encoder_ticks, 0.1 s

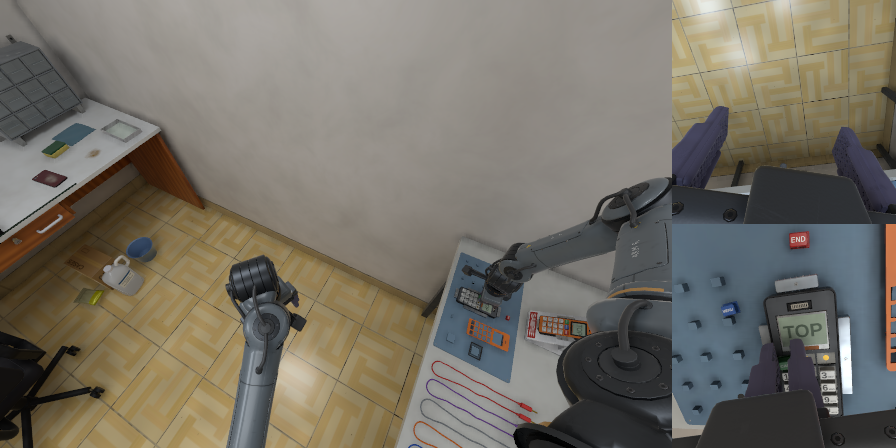R joints 39 84 -115 86 -18 -13 -107, 126 -640 833, -5 -20 -98, -35 92 -17, 12. L joints 28 -13 -46 84 28 -115 21, 456 -81 1074, 0 0 -100, 0 -100 0, 94. Torso joints 607. Base. Camera 213 -49 1730, 43 -39 -82, -68 -74 0
2487,2999,745,3031,1845,1900,832,12,2362,1906,1530,3009,2361,738,2281,94,607,0,0,2048

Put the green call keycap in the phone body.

2487,2997,746,3031,1843,1898,834,9,2362,1906,1530,3009,2361,738,2281,94,607,0,0,2048
